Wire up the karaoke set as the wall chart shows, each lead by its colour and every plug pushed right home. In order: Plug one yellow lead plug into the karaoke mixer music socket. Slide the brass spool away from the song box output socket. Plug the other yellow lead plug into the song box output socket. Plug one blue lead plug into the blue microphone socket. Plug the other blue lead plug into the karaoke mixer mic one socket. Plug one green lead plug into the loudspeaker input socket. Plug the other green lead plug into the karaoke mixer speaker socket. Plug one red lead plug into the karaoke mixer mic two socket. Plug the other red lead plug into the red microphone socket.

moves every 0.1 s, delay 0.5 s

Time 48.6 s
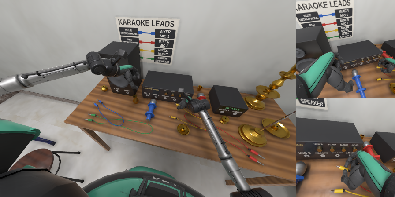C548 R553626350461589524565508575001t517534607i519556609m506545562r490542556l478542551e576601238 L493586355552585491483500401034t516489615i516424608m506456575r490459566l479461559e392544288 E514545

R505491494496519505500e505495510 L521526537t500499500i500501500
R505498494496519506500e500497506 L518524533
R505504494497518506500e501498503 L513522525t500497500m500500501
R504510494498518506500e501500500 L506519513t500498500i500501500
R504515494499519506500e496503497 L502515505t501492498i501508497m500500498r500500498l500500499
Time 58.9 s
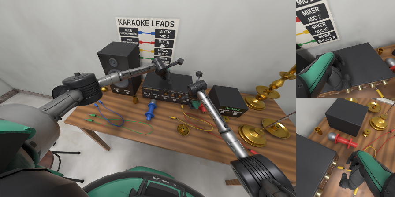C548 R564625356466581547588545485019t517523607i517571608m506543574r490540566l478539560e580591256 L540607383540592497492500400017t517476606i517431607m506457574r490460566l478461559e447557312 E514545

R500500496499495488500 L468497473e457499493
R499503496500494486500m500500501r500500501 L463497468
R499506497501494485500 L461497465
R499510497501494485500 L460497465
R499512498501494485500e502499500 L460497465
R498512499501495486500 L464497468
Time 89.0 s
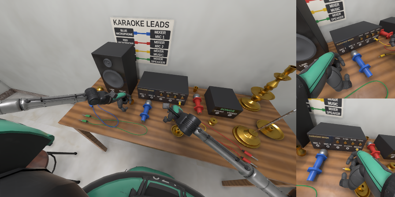C548 R528621328456587524548500588017t517525607i517569608m506543574r490540566l478540559e601592235 L473621341544589486469500405017t517475606i517431608m506457574r490460566l479461559e388544276 E514545

B518459500
B513470500
B507483500
hold
hold
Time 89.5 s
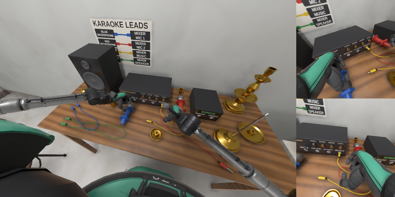C548 R527622328456587524548500588017t517525607i517569608m506543574r490540566l478540559e597592235 L473621341543589486469500405017t517475606i517431608m506457574r490460566l479461559e384544275 E514545

hold
hold
hold
hold
hold
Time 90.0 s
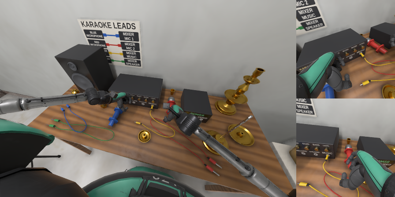C548 R527622328456587524548501588017t517525607i517569608m506543574r490540566l478540559e597592234 L473621341543589486469500405017t517475606i517431608m506457574r490460566l479461559e384544275 E514545

hold
hold
hold
R491501499500499500500
R480503498500497499500
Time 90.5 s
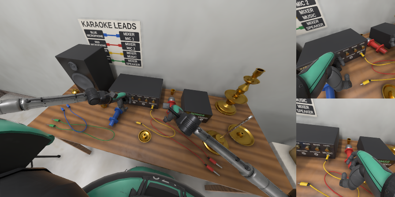C548 R527622328456587524548500588017t517525607i517569608m506543574r490540566l478540559e597592234 L473621341543589486469500405017t517475606i517431608m506457574r490460566l479461559e384544275 E514545

R466505497499495499500
R457506496499493498500
R451508496499492498500e472509517
R451509496500492498500e472507517
R458514496500493498500e475506513
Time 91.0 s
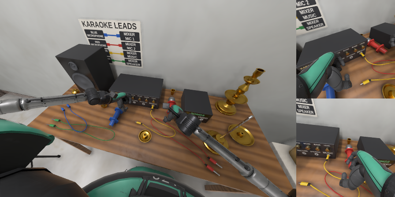C548 R526622328456587523547500588017t517525607i517569608m506543574r490540566l478540559e597592235 L473621341544589486469500405017t517475606i517431608m506457574r490460566l479461559e384544275 E514545

R468518496500494499500
R482519498
R493516499500498500500
R499510499
hold
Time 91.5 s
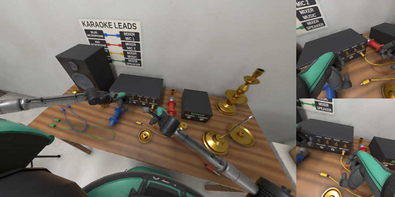C548 R505626326456588517537500593017t517525607i517569608m506543574r490540566l478540559e584596242 L473621341544589486469500405017t517475606i517431608m506457574r490460566l479461559e385544275 E514545

R501500500
hold
hold
R495504503
R489509506500499500500
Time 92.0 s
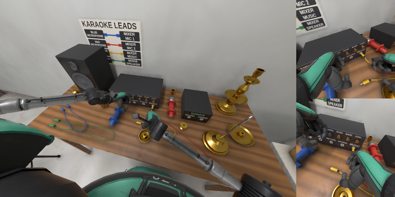C548 R496634324457589514531500595017t517525607i517569608m506543574r490540566l478540559e578598243 L473621341544589486469500405017t517475606i517431608m506457574r490460566l479461559e385544275 E514545

R483514509500498500500
R481517511500498500500
R483519509
R488519506500499500500e489499506
R495517502
R499512501
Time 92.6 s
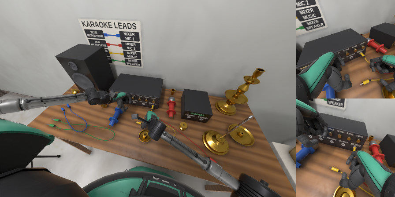C548 R494636326456589514530500595017t517525607i517569608m506543574r490540566l478540559e576599244 L473621341543589486469500405017t517475606i517431608m506457574r490460566l479461559e384544275 E514545

R500507499
hold
hold
hold
R500501500
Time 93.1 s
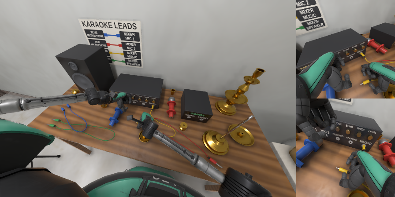C548 R487646329456589512528500596017t517525607i517569608m506543574r490540566l478540559e569599247 L473621341544589486469500405017t517475606i517431608m506457574r490460566l479461559e385544275 E514545

R500503500
R500505500
R500506500
R500506500
R500500500
R501499500
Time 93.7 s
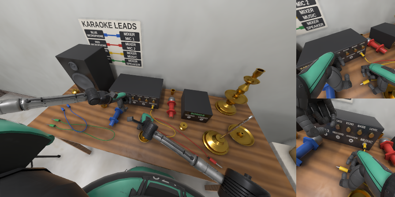C548 R487647329456589512528500596017t517525607i517569608m506543574r490540566l478540559e569599247 L473621341544589486469500405017t517475606i517431608m506457574r490460566l479461559e385544275 E514545

hold
hold
hold
hold
R500501499t500504500i500496500
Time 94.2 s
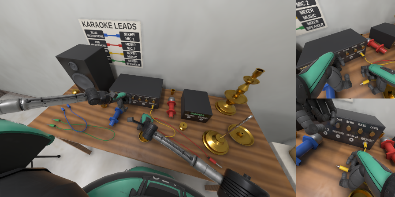C548 R487648330456589513528500596017t517525606i517569608m506543574r490540566l478540559e568599247 L473621341544589486469500405017t517475606i517431608m506457574r490460566l479461559e385544275 E514545

Rt500505500i500495500
R500501499500499499500i500495500
R500501500t500503500i500495500
Ri501495500
Rt500502500i501495500
Rt500503500i501495500
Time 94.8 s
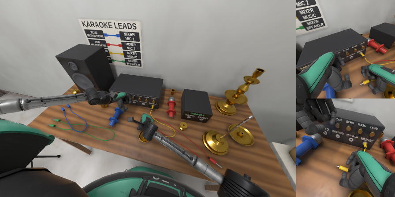C548 R487648329456589513528500596014t517526607i517567608m506543574r490540566l478540559e569599246 L473621341544589486469500405017t517475606i517431608m506457574r490460566l479461559e385544275 E514545

Rt500503500i501495500
Rt499504500i500495500
Ri500495500
Rt500502498i500497498r500500499
Rt501506496i502494495m500500497r500500497l501500498
